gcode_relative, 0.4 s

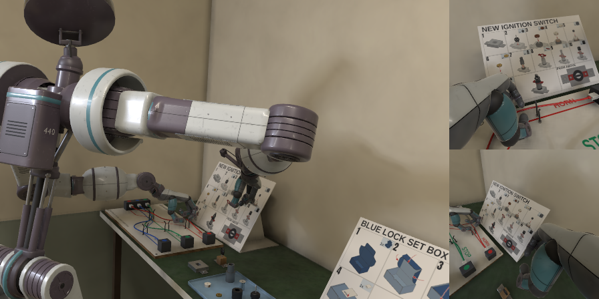R 482 -390 1006, -3 32 -95, 99 -13 -8, 9, tips 24 37 133, 26 79 135, 9 54 93. L 691 -70 828, -7 -45 -89, -84 50 -19, 6, tips 24 -39 134, 26 -77 136, 9 -54 93. Base. Camera -975 -980 1481, 90 41 -17, 42 -91 6

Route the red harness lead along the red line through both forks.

T2 G91 G1 X-0.1 Y0.0 Z0.8 A0.0 B0.0 C0.0 S0.0
T2 M100 (thumb) 0.0 -4.4 0.0
T2 M100 (index) 0.4 7.8 0.1
